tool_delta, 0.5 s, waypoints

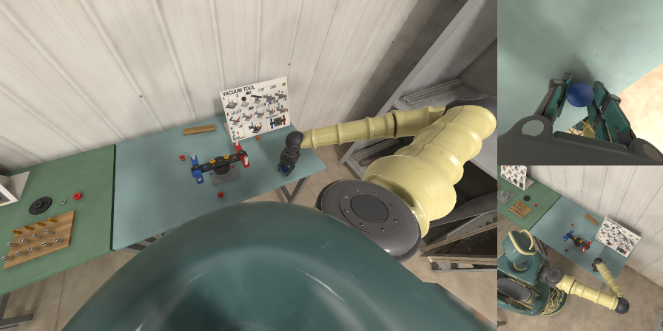R 202 774 486, 0 100 0, 80 0 -60, 38. Base. Head -33 57. Camera 804, 0 84 55, 100 0 0

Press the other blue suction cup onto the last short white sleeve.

R476464394500500500491 B500500500 E500500
